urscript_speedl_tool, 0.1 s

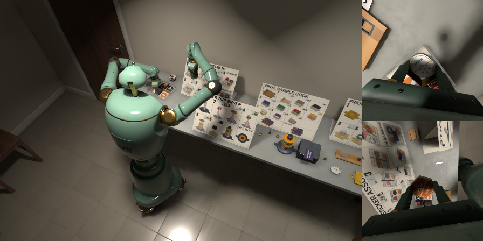R 9 1122 1290, 0 100 2, -42 1 -91, 51. L -306 1430 1476, -1 100 3, -1 -3 100, 63. Base. Camera 1455, -6 78 62, 100 7 0

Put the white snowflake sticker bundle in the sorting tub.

speedl(in_tool([0.000, 0.000, 0.000, 0.00, 0.00, 0.00]), a=5) # right
rq_move(158) # right
speedl(in_tool([-0.001, -0.008, 0.026, 0.00, 0.00, 0.00]), a=5) # left
rq_move(132) # left
set_base([0.000, 0.000, 0.00])
